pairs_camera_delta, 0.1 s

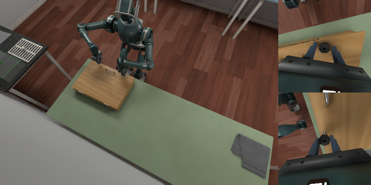R -426 -330 1554, 2 41 91, -44 82 -36, 34. L -173 -202 1534, 1 40 92, 62 72 -32, 49. Base. Camera 2235, -1 -40 -91

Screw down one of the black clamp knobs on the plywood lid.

R: position x=+0 y=+0 z=+0 grip=-6 | L: position x=+0 y=+0 z=+0 grip=-3 | base forward=+0 left=+0 turn_left=+0.0
